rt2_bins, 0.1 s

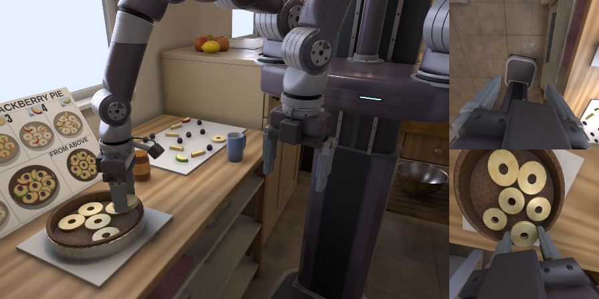R 476 -351 88, -1 -2 -100, -79 -61 2, 54. L 351 2 213, 0 0 -100, 0 -100 0, 94. Base. Camera 849 201 502, -74 -53 -42, -59 81 0

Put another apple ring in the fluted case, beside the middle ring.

0 131 130 126 129 127 131 120 128 128 128 128 128 128 0 128 128 128
